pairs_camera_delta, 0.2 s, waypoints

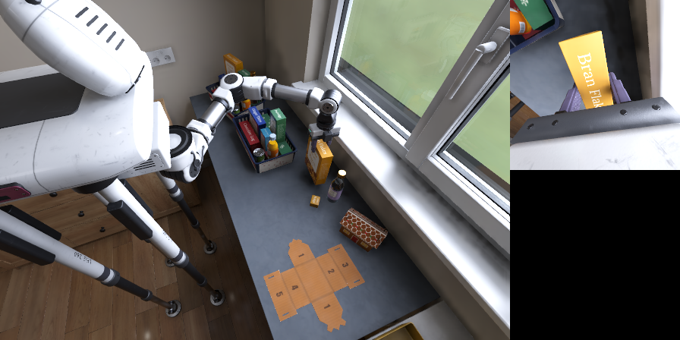R 270 -92 971, 6 63 78, 98 -19 8, 47. Base. Camera 921, -6 -62 -78

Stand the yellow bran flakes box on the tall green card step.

position x=-8 y=-45 z=-30 rotation rx=+0.2 ry=+0.2 rz=-0.8 grip=-5 | base forward=+0 left=+0 turn_left=+0.0
